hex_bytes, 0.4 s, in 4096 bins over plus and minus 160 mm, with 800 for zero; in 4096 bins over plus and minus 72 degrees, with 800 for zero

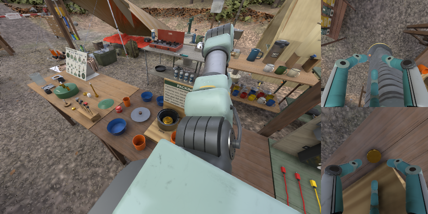R 339 572 501, -6 99 -11, -18 -12 -98, 68, tips 0 -42 146, 36 21 147, -36 21 147. L -452 290 -195, 0 100 0, -48 0 88, 40, tips 0 28 147, 24 -14 147, -24 -14 147. Base. Head -59 45. Camera 673, 0 71 70, 100 0 0

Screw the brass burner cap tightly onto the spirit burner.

81A7E29D18097F17FE84E8008008008008008008008008008057FE802800800800B73800800800800800800800800800800800800800800
